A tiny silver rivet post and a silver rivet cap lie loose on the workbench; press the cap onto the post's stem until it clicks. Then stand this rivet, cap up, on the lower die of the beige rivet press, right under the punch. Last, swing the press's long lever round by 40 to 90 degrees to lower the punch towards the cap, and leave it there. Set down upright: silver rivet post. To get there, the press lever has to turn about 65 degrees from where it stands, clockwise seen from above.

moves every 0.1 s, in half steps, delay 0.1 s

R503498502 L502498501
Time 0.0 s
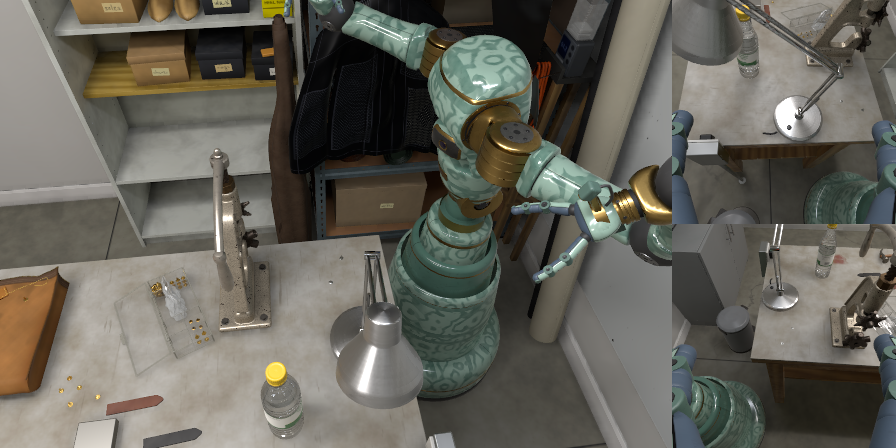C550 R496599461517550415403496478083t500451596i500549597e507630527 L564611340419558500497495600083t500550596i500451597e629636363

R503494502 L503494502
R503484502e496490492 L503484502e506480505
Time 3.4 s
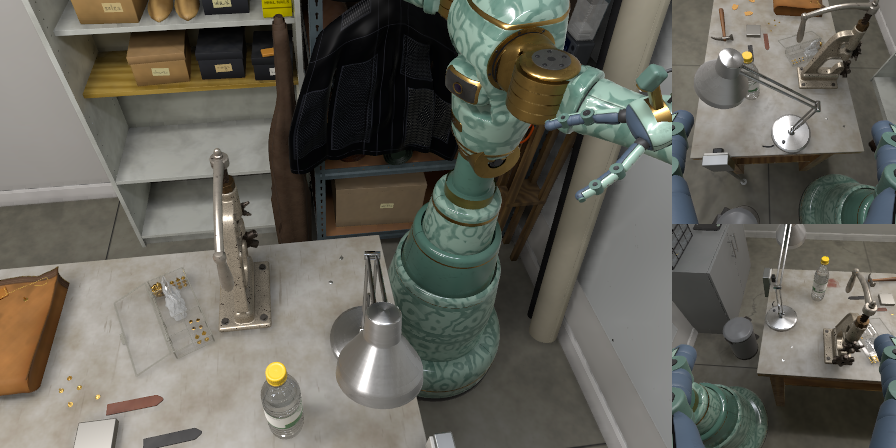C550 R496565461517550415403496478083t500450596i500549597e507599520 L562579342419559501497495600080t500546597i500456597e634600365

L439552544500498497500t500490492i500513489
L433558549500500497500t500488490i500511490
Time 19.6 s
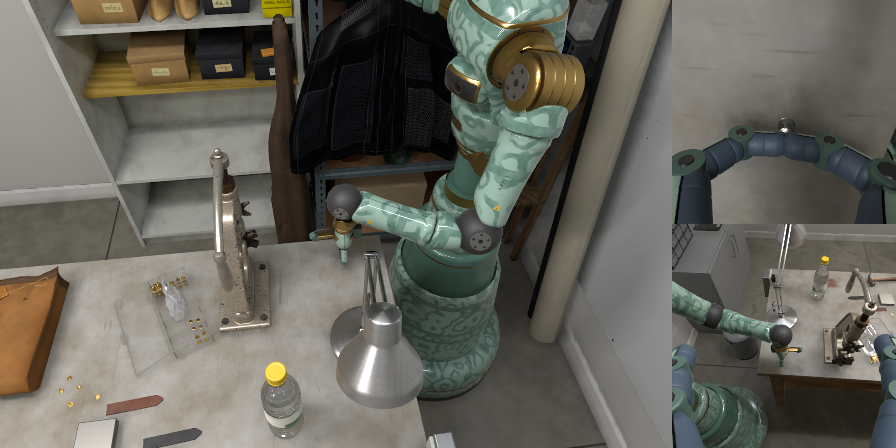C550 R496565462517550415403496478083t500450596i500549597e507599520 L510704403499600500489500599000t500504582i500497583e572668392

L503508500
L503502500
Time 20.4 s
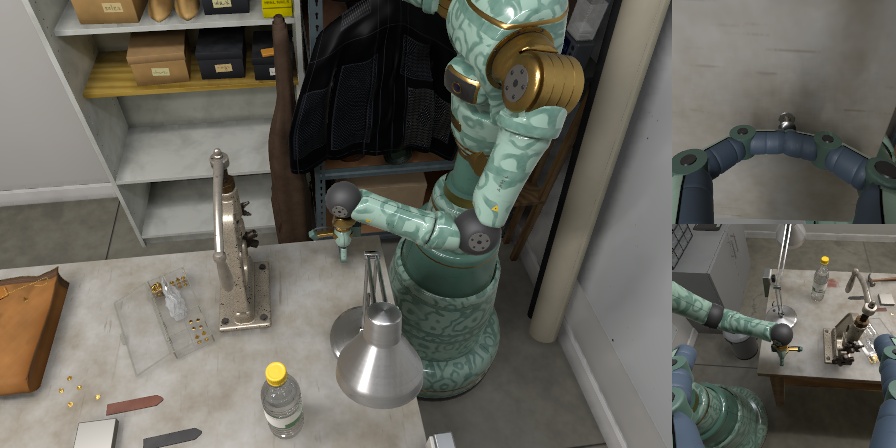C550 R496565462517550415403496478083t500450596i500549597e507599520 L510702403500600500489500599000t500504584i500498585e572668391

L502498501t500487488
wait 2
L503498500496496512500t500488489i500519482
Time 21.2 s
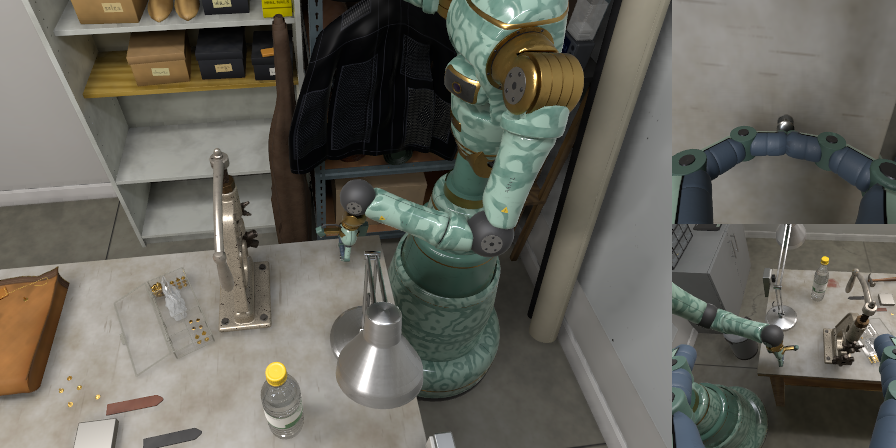C550 R496565462517550415403496478083t500450596i500549597e507599520 L510702403478597494483502599002t500508583i500495583e580669392

L503502500491492536500t500507501e544502498
L503502500491492536500t500502500
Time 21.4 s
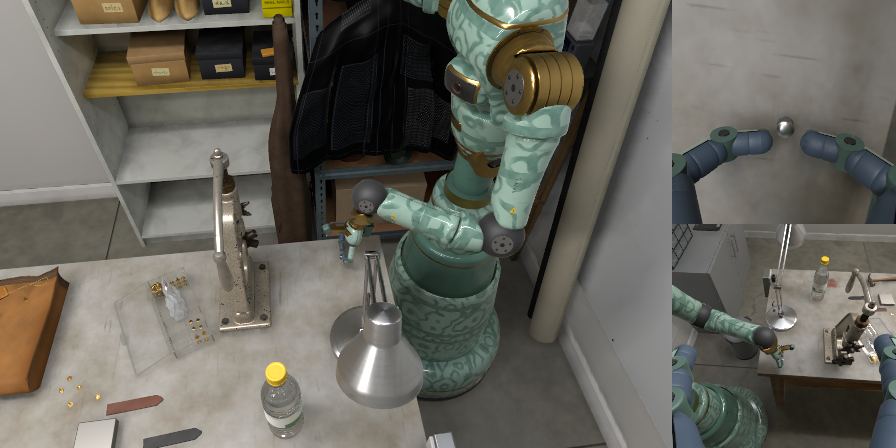C550 R496565462517550415403496478083t500450596i500549597e507599520 L510703403465593489480503598016t500515585i500487584e585670391

L504502501491492536500
L504502501492492537500
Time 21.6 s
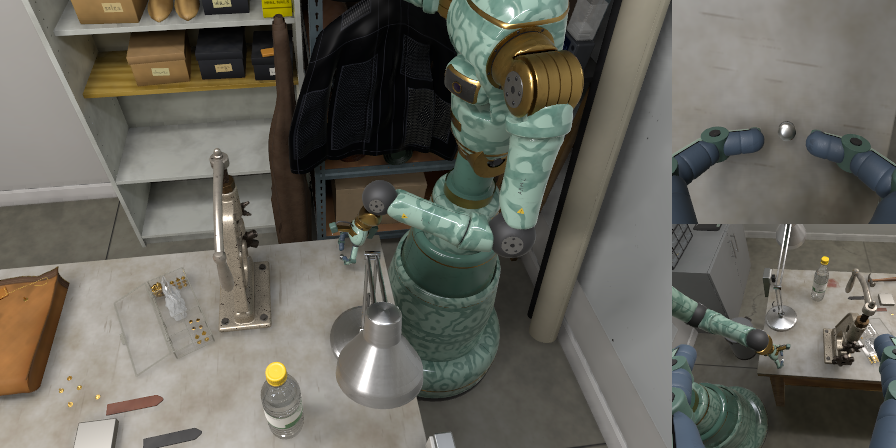C550 R496565462517550415403496478083t500450596i500549597e507599520 L510703403453587485476504597018t500515584i500486585e590670392

L502502501492492537500
L502502501491492536500t500499500i500501500
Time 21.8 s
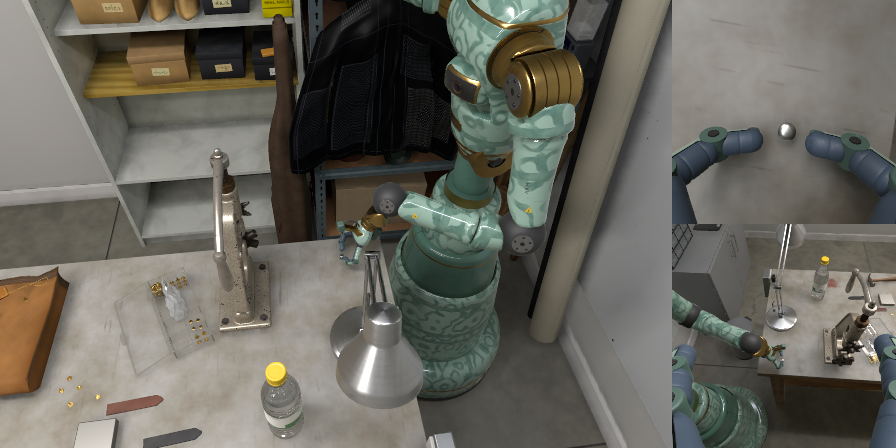C550 R496565462517550415403496478083t500450596i500549597e507599520 L509703403442579481473503596018t500515584i500486585e595670394

L504502501491492536500e534502521
L503502500491492536500
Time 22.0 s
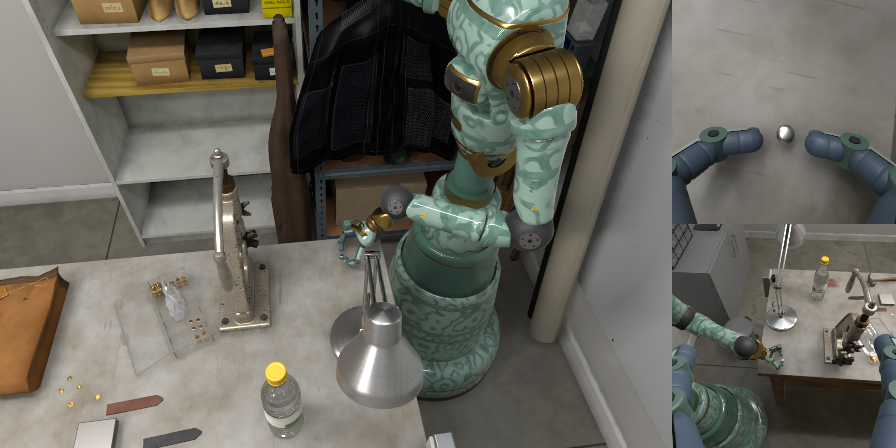C550 R496565462517550415403496478083t500450596i500549597e507599520 L509703403435573477470503595017t500514584i500486585e597670396

L502502501491490536500
L503502500492492531500
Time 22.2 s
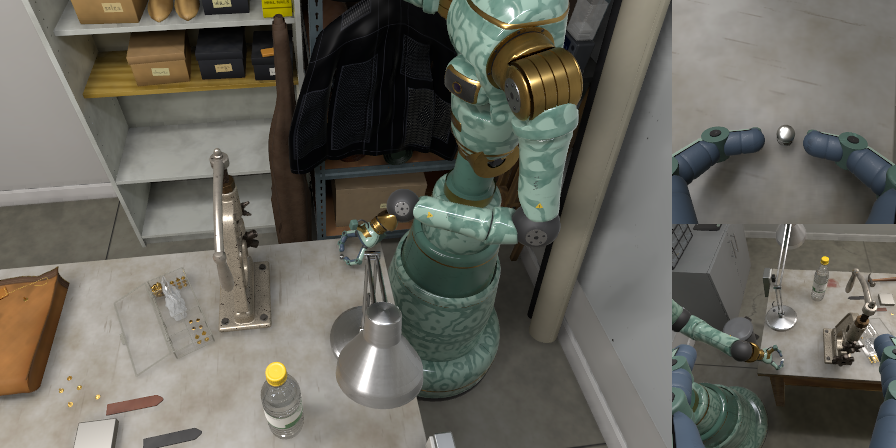C550 R496565462517550415403496478083t500450596i500549597e507599520 L509703403427562473467502594016t500514584i500487584e601671398

L503502500494494525500
hold
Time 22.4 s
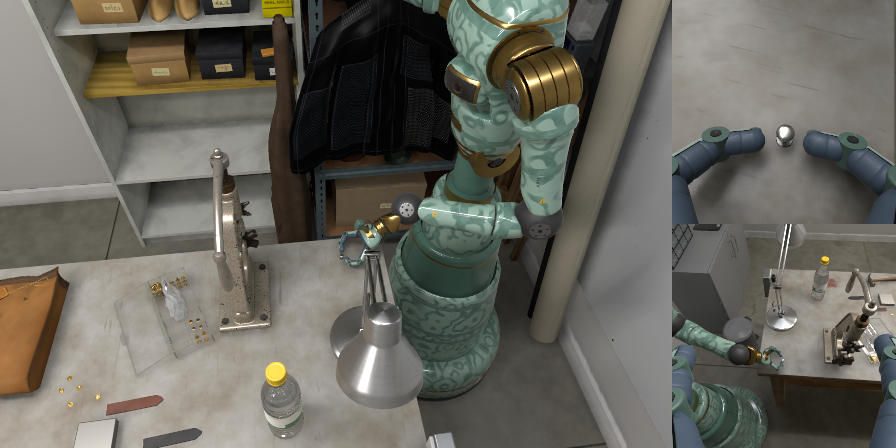C550 R496565462517550415403496478083t500450596i500549597e507599520 L509703403421553469464501593016t500514584i500487584e604671403

L503498500499500504500
L501498498
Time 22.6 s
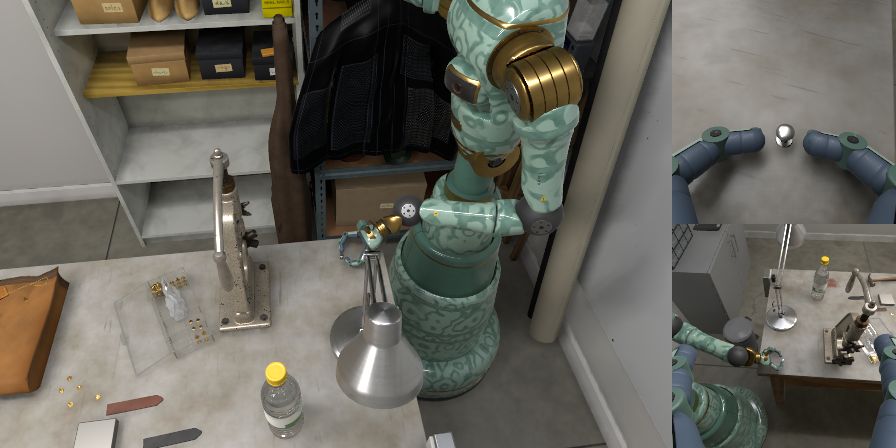C550 R496565462517550415403496478083t500450596i500549597e507599520 L509703403419550468463500593016t500514584i500487584e606671406

hold
hold
hold
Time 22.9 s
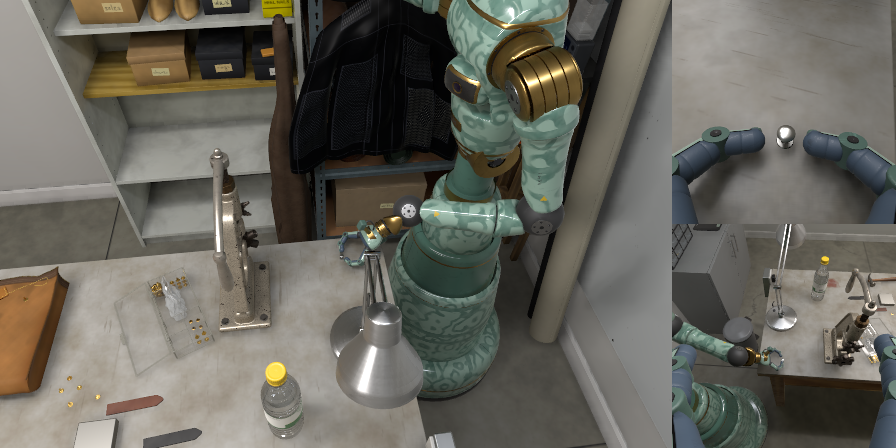C550 R496565462517550415403496478083t500450596i500549597e507599520 L509703403419550468463500593016t500514584i500487584e605671406

L500500500t500496500i500505500
hold
L500498500t500496500
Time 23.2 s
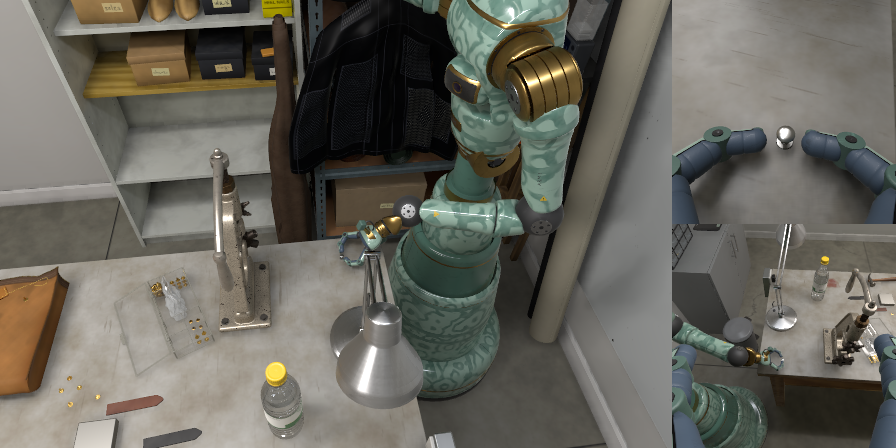C550 R496565462517550415403496478083t500450596i500549597e507599520 L509704403419550468463500593010t500511584i500490585e605671406

Lt500497500i500505500
Lt500497500i500505500
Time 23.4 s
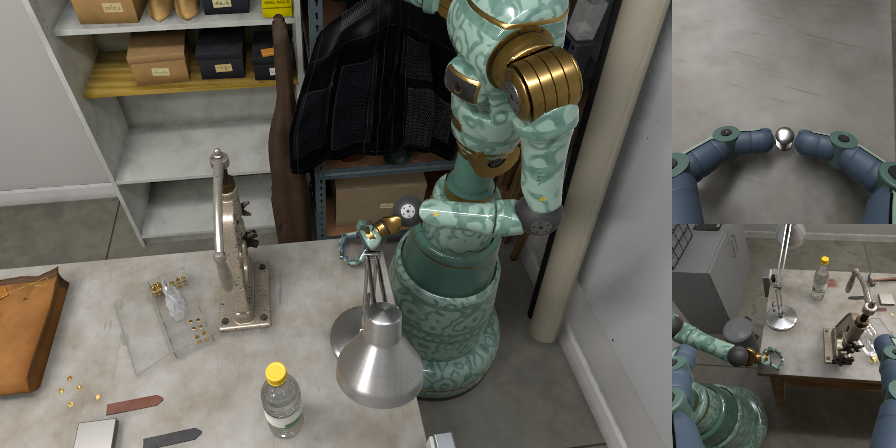C550 R496565462517550415403496478083t500450596i500549597e507599520 L509703403419550468463500593007t500509584i500492585e605671406

Lt500497500i500505500
Lt500501500i500501500
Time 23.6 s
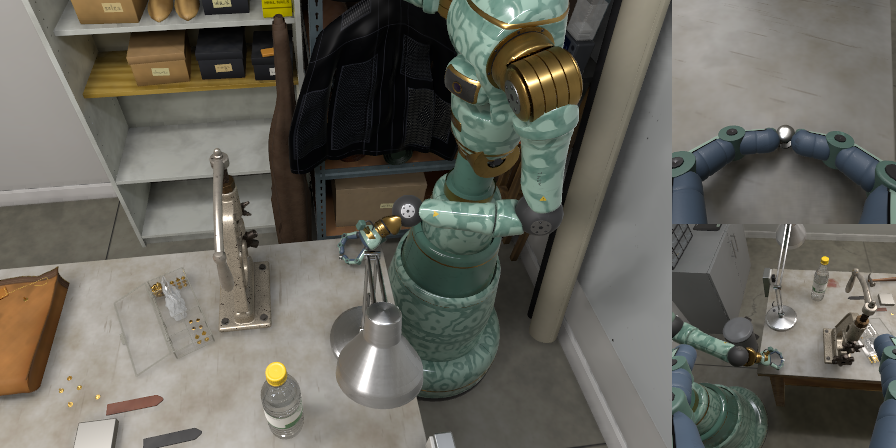C550 R496565462517550415403496478083t500450596i500549597e507599520 L509703403419550468463500593004t500509585i500493585e605671406

Lt500499498i500503497
hold
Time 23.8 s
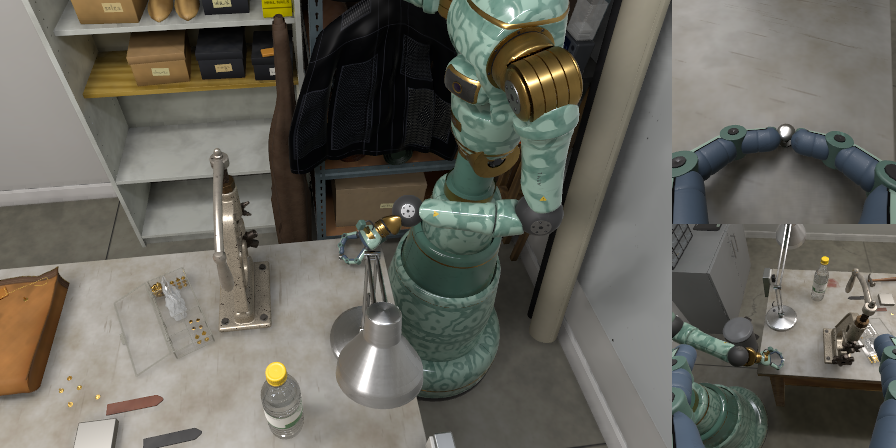C550 R496565462517550415403496478083t500450596i500549597e507599520 L509703403419550468463500593004t500509585i500493586e605671406

L501496498t500497499i500504498
L501492498
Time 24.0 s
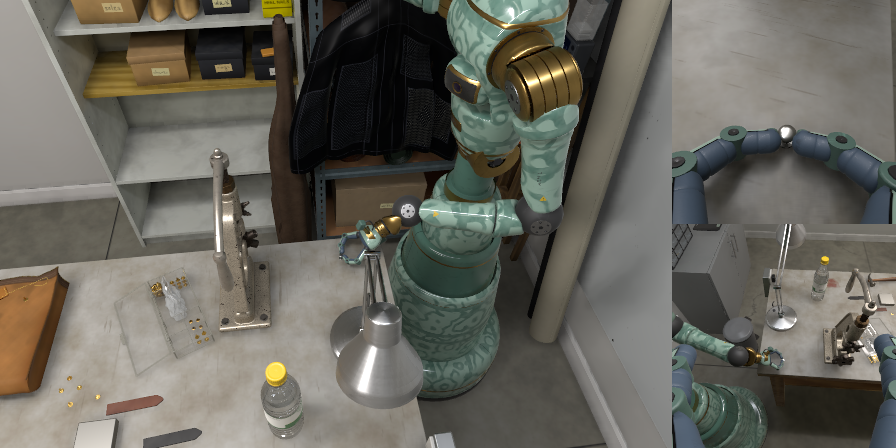C550 R496565462517550415403496478083t500450596i500549597e507599520 L509703403419550468463500593004t500509584i500494585e605671406

L502480501e497500488
L499466502500498500500
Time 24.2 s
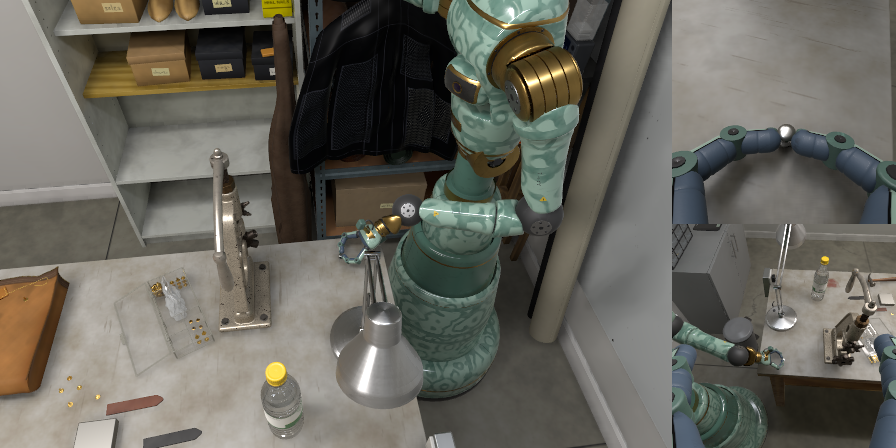C550 R496565462517550415403496478083t500450596i500549597e507599520 L509702403419550468463500593004t500509585i500493585e605671406

L486460502500490500500
L470458503500482500500
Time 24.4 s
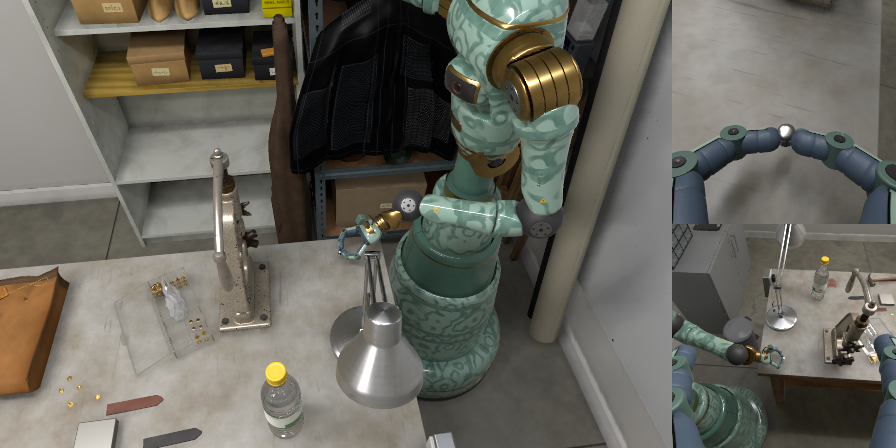C550 R496565462517550415403496478083t500450596i500549597e507599520 L507697403420550466460500592004t500508585i500493585e604672406

L458456506500474500500
L448454506500470500500e426512552
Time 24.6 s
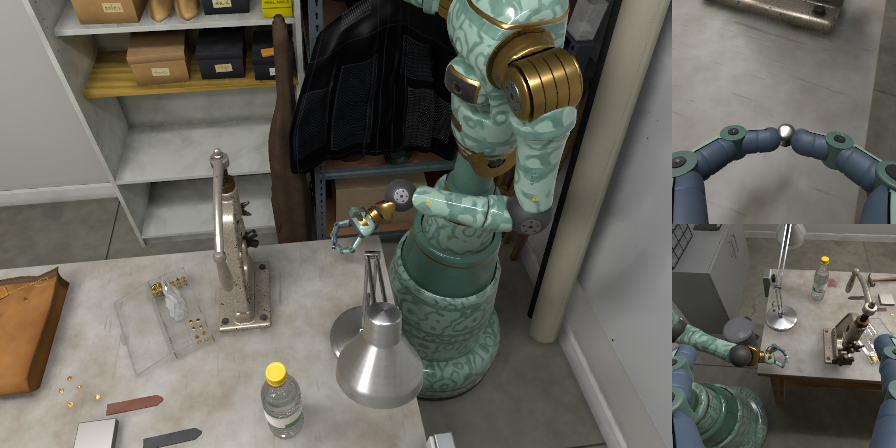C550 R496565462517550415403496478083t500450596i500549597e507599520 L503692404424550458452500588004t500508585i500493585e598673411

L445454506500468500500e416506552
L445454506500466500500
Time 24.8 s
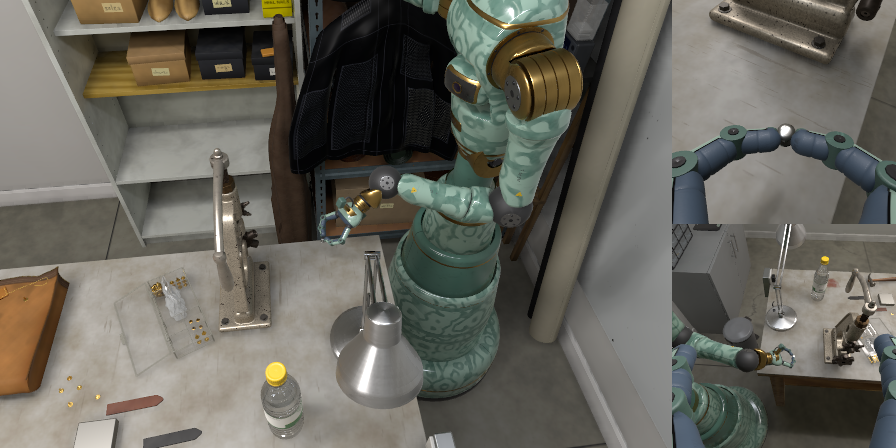C550 R496565462517550415403496478083t500450596i500549597e507599520 L496688404430550449442500581004t500508585i500493585e589674416

L444454508500466500500e408490546
L444454508500468500500e405484523
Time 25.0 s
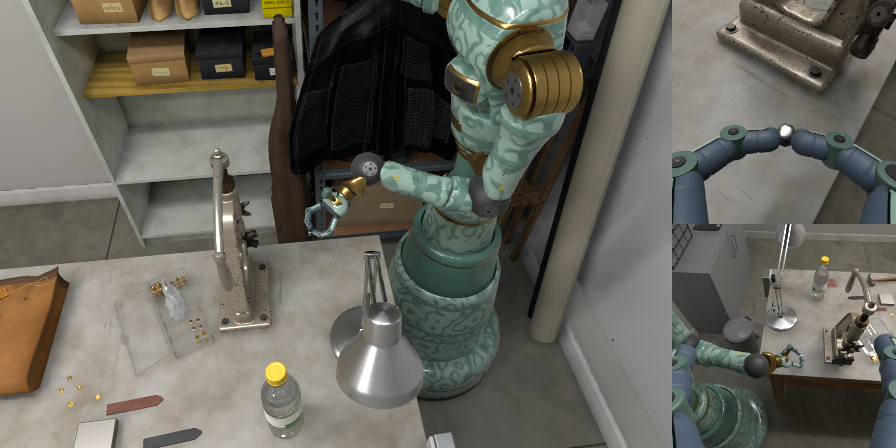C550 R496565462517550415403496478083t500450596i500549597e507599520 L490683405437550441432500573004t500508585i500493585e579673422

L448456506499470502500e410478517
L453460502499472502500e419472521
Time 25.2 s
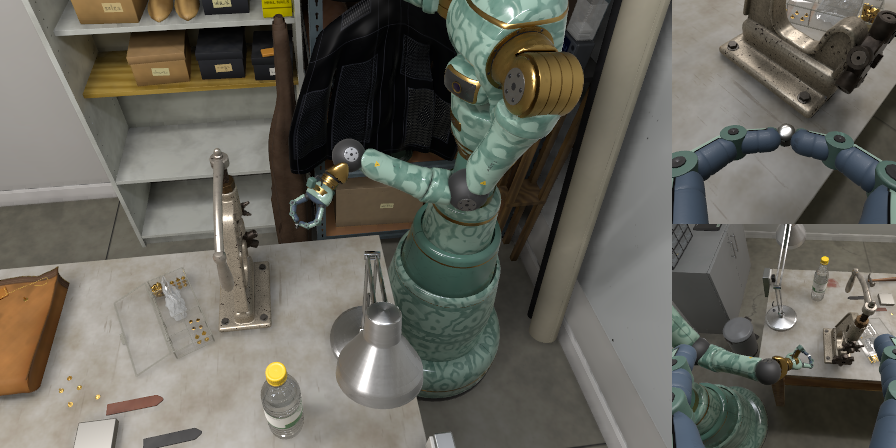C550 R496565462517550415403496478083t500450596i500549597e507599520 L486679406442550435425500567004t500508585i500493585e574672423

L465470503500478500500e436474515
L479480502500486500500e456482505
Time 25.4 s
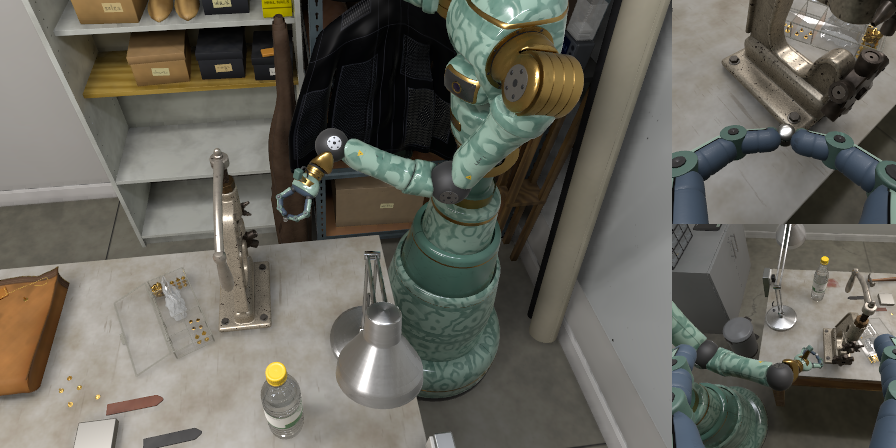C550 R496565462517550415403496478083t500450596i500549597e507599520 L480675406450549429418500557004t500508585i500493585e562668425

L491488498e478490499
Le491496498
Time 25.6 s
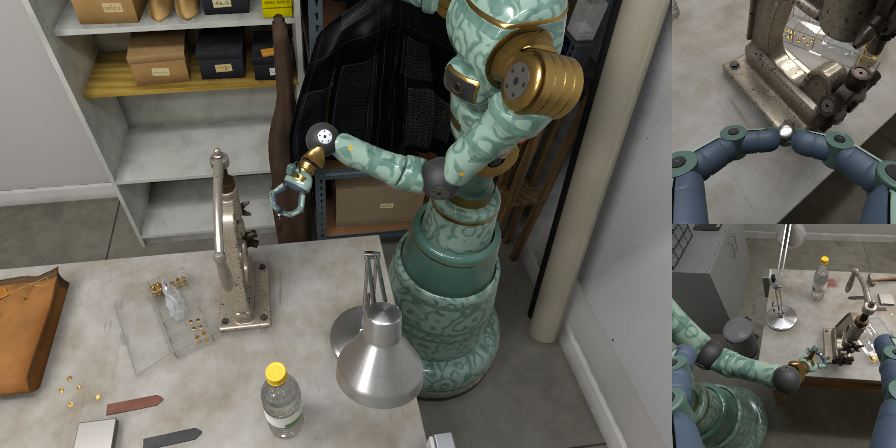C550 R496565462517550415403496478083t500450596i500549597e507599520 L478673406452549427417500555004t500508585i500493585e560667426

hold
L503500500
L500500500
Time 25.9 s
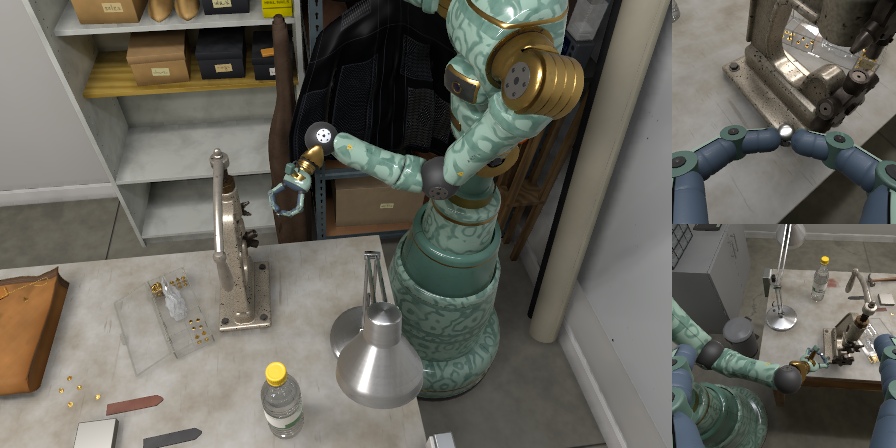C550 R496565462517550415403496478083t500450596i500549597e507599520 L478673406452549427417500555004t500508585i500493585e560667425

L488502503
L474502508
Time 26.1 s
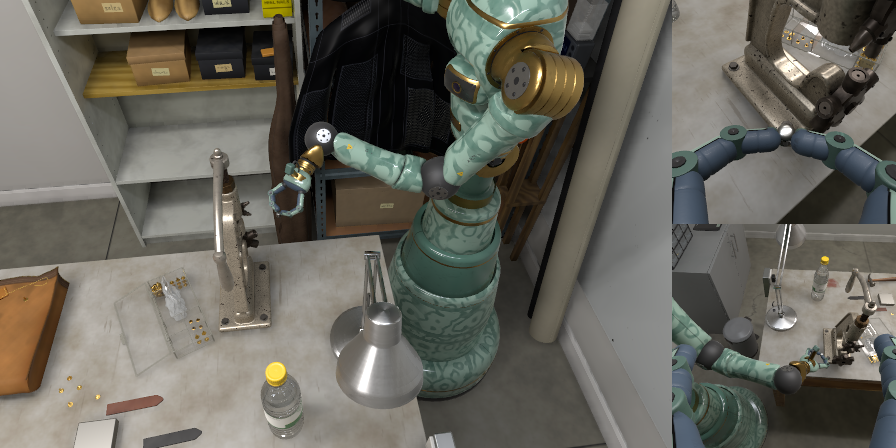C550 R496565462517550415403496478083t500450596i500549597e507599520 L478673407452549427417500555004t500508585i500493585e558666426

L460504510
L452506511
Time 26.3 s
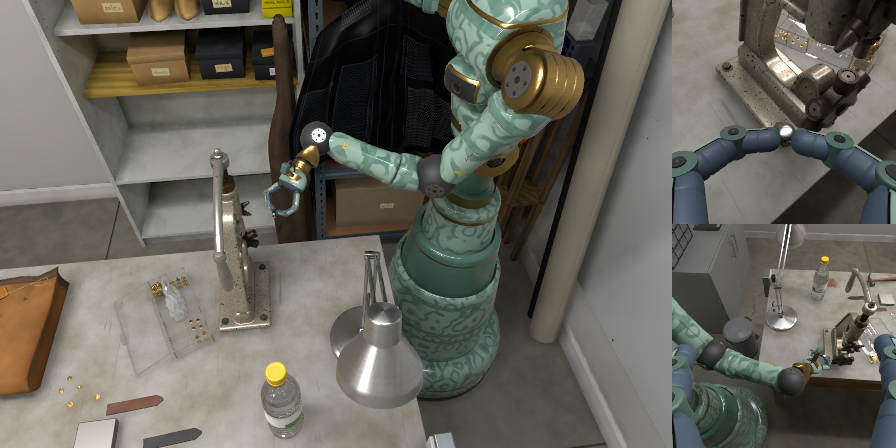C550 R496565462517550415403496478083t500450596i500549597e507599520 L474674408452549427417500555004t500508585i500493585e554664426

L453506502
L460504493502500501500
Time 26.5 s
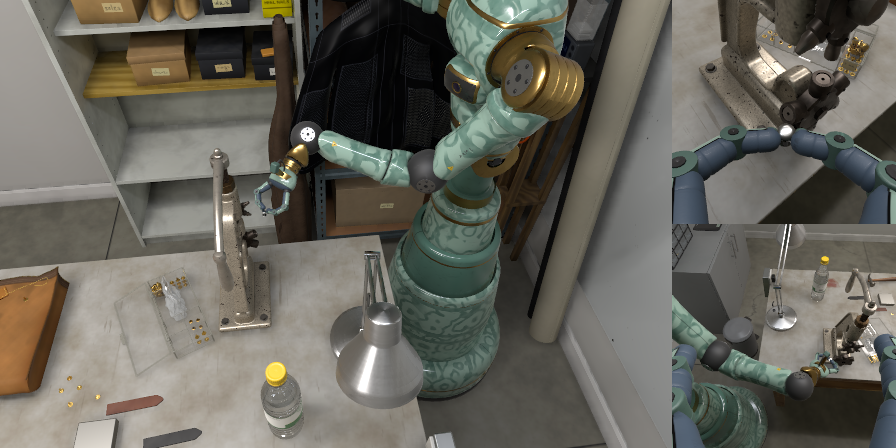C550 R496565462517550415403496478083t500450596i500549597e507599520 L470675409452549427417500555004t500508585i500493585e552662427

L472502487
L482500484
